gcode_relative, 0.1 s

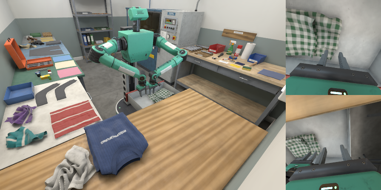R 508 -216 869, -4 17 -98, 0 -99 -17, 46. L 426 -46 775, 0 0 -100, -1 -100 0, 36. Base. Camera 1293 -809 1555, -66 49 -58, 58 81 3

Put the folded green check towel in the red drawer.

T2 G91 G1 X-0.1 Y0.5 Z-7.6
